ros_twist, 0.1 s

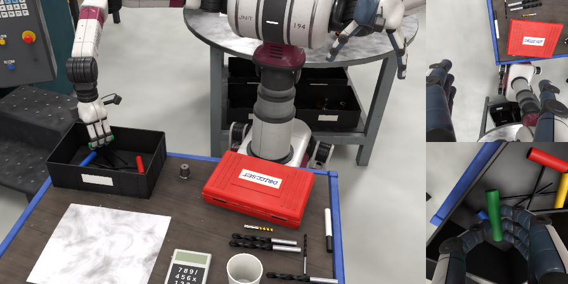R 573 -418 85, 7 6 -100, 51 86 8, 13, tips 0 -17 145, 23 13 147, 0 14 146, -23 15 146. L 490 292 455, 0 0 -100, 0 -100 0, 126, tips 0 76 145, 23 -74 147, 0 -74 147, -23 -74 147. Camera 1378 297 887, -72 -30 -62, -38 93 0

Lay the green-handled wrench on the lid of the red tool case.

right_twist: {linear: {x: -0.002, y: -0.007, z: 0.141}, angular: {x: 0.00, y: 0.00, z: 0.00}}
right_gripper: {position: 0.000}
right_thumb: {thumb_x: 0.000, thumb_y: 0.000, thumb_z: 0.000}
right_index: {index_x: 0.000, index_y: 0.000, index_z: 0.000}
right_middle: {middle_x: 0.000, middle_y: 0.000, middle_z: 0.000}
right_ring: {ring_x: 0.000, ring_y: 0.000, ring_z: 0.000}
left_twist: {linear: {x: 0.000, y: 0.000, z: 0.000}, angular: {x: 0.00, y: 0.00, z: 0.00}}
left_gripper: {position: 0.126}
left_thumb: {thumb_x: 0.000, thumb_y: 0.000, thumb_z: 0.000}
left_index: {index_x: 0.000, index_y: 0.000, index_z: 0.000}
left_middle: {middle_x: 0.000, middle_y: 0.000, middle_z: 0.000}
left_ring: {ring_x: 0.000, ring_y: 0.000, ring_z: 0.000}
